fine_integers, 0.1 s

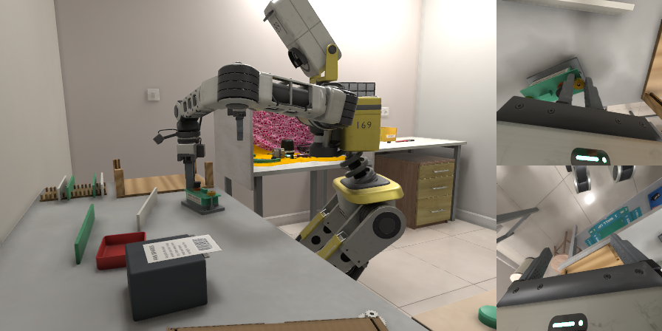R 309 -171 915, 0 0 -100, 0 100 0, 110. L 453 134 805, 0 0 -100, -2 -100 0, 20. Base. Camera 284 1124 1022, 0 -99 -17, -100 1 -2
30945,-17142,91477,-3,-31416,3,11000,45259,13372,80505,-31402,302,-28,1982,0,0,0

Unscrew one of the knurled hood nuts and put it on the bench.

30952,-17133,91509,-2,-31419,3,11000,45251,13405,80499,-31344,1965,-28,0,4,3,1
